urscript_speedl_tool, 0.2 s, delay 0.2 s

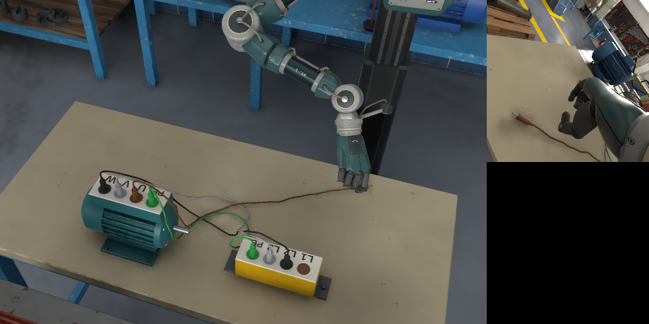R 280 1084 892, -7 99 -8, 21 -7 -98, 14, tips 17 27 106, 17 67 108, 6 43 74, -10 40 66, -21 39 59. Base. Camera 1163, 0 75 67, 100 0 0

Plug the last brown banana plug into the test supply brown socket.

speedl(in_tool([0.067, -0.075, 0.078, 0.13, 0.48, 0.15]), a=5)
rq_move(218)
set_thumb([0.000, 0.000, 0.000])
set_index([0.000, 0.000, 0.000])
set_middle([0.000, 0.000, 0.000])
set_ring([0.000, 0.000, 0.000])
set_little([0.000, 0.000, 0.000])
set_base([0.000, 0.000, 0.00])
